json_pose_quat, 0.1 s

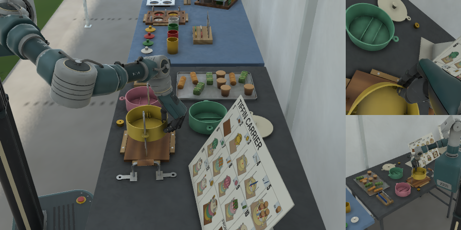R 487 -279 92, -31 13 -94, 82 -46 -34, 0, tips 15 38 124, 21 51 125, 4 52 125, -12 46 121, -27 49 109. Base. Camera 259 -1294 867, 19 79 -58, 97 -25 -1
{"arm": {"position": [0.487, -0.279, 0.092], "rotation": [0.138, -0.848, -0.501, 0.102], "gripper": 0.000, "thumb": [0.015, 0.038, 0.124], "index": [0.021, 0.051, 0.125], "middle": [0.004, 0.052, 0.125], "ring": [-0.012, 0.046, 0.121], "little": [-0.027, 0.049, 0.109]}, "base": [0.000, 0.000, 0.000]}

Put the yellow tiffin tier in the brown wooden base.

{"arm": {"position": [0.487, -0.279, 0.065], "rotation": [0.139, -0.850, -0.499, 0.101], "thumb": [0.016, 0.050, 0.120], "index": [0.020, 0.041, 0.121], "middle": [0.004, 0.050, 0.124]}}
